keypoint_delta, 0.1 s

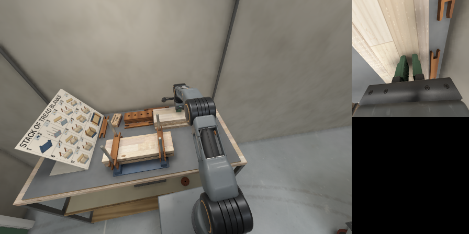R 18 628 690, -3 99 16, -16 -17 97, 13. Base. Head -12 46. Camera 727, 0 72 70, 100 0 0

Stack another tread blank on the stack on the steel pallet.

R505506473501501494499500503 B500500500
